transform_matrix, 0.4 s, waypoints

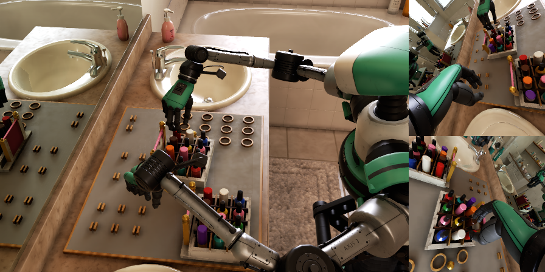R 596 -174 139, 2 2 -100, 45 89 3, 30, tips 15 24 125, 24 70 126, 7 69 126, -10 40 66, -22 39 60. L 599 197 205, 0 -1 -100, -50 87 -1, 14, tips 15 -32 124, 24 -61 125, 6 -61 126, -10 -40 66, -21 -40 59. Base. Camera 391 873 972, 10 -76 -64, -99 -12 -1
right matrix: -0.894 0.447 0.018 0.596 0.447 0.894 0.025 -0.174 -0.005 0.030 -1.000 0.139; gripper: 0.030; thumb: 0.015 0.024 0.125; index: 0.024 0.070 0.126; middle: 0.007 0.069 0.126; ring: -0.010 0.040 0.066; little: -0.022 0.039 0.060
left matrix: -0.866 -0.499 0.003 0.599 -0.499 0.866 -0.007 0.197 0.001 -0.007 -1.000 0.205; gripper: 0.014; thumb: 0.015 -0.032 0.124; index: 0.024 -0.061 0.125; middle: 0.006 -0.061 0.126; ring: -0.010 -0.040 0.066; little: -0.021 -0.040 0.059
base: 0.000 0.000 0.000

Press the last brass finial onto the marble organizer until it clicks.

right matrix: -0.987 0.162 0.011 0.575 0.163 0.986 0.046 -0.258 -0.003 0.047 -0.999 0.123
left matrix: -0.866 -0.499 0.003 0.600 -0.499 0.866 -0.007 0.197 0.001 -0.007 -1.000 0.205; ring: -0.010 -0.040 0.065; little: -0.022 -0.040 0.058
